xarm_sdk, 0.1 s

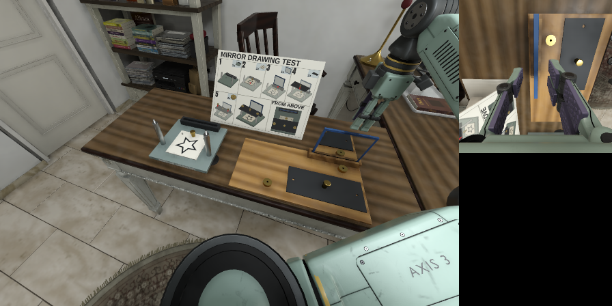R 666 -363 198, 0 0 -100, -97 25 0, 38. Base. Camera 234 4 519, 66 4 -75, 6 -100 0
arm.set_servo_cartesian([666.4, -363.1, 198.2, 179.8, 0.0, -104.4])
arm.set_gripper_position(268)
base.move(0.0, 0.0, 0.0)

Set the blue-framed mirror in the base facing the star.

arm.set_servo_cartesian([666.4, -363.1, 189.2, 179.8, -0.1, -104.4])
arm.set_gripper_position(183)
